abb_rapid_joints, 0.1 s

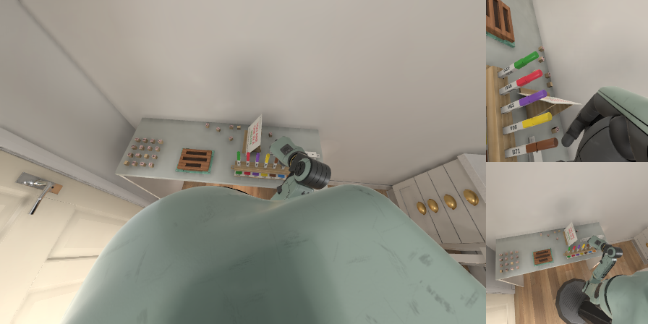R joints 80 4 143 39 -108 -62, 275 -358 187, 10 -42 -90, 99 0 10, 11, tips 19 35 149, 21 78 150, 8 52 89, -13 49 80. Torso joints 664. Base. Head -33 62. Camera 84 -35 775, 39 -25 -88, -54 -84 0
MoveAbsJ [79.8,3.6,143.2,39.4,-107.5,-61.5], vmax, fine, tool0;
g_MoveTo 11.4;
Set_thumb [19.0,34.6,148.6];
Set_index [20.5,77.9,150.3];
Set_middle [8.1,52.5,89.4];
Set_ring [-13.4,48.6,79.9];
Set_torso [664.5];
Set_base [0.0,0.0,0.0];
Set_head [-33.0,62.1];

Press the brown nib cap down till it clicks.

MoveAbsJ [79.5,3.5,142.8,38.9,-107.6,-61.7], vmax, fine, tool0;
g_MoveTo 11.3;
Set_thumb [18.9,34.5,148.5];
Set_index [21.0,77.6,149.8];
Set_middle [7.8,52.4,89.7];
Set_ring [-13.4,48.2,79.8];
